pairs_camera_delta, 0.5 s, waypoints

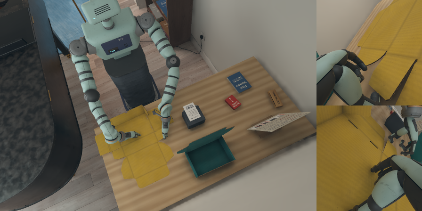R -171 215 1283, 10 40 91, 96 -27 1, 59, tips 13 -9 103, 13 88 104, 5 37 62. L 48 190 1261, 11 54 83, 2 -84 54, 30, tips 10 -10 91, 13 -68 91, 5 -37 62. Base. Camera 1250, -11 -39 -92

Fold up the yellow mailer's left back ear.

R: position x=+1 y=+1 z=+8 rotation rx=+0.4 ry=+0.3 rz=-0.1 grip=-15 thumb thumb_x=+4 thumb_y=+5 thumb_z=+1 index index_x=+1 index_y=+4 index_z=-2 middle middle_x=+0 middle_y=+0 middle_z=-1 | L: position x=-60 y=+2 z=-45 rotation rx=+0.1 ry=-0.2 rz=-0.1 grip=-1 thumb thumb_x=+9 thumb_y=-2 thumb_z=-1 index index_x=+0 index_y=+0 index_z=+0 middle middle_x=+0 middle_y=+0 middle_z=+0 | base forward=+0 left=+0 turn_left=+0.0
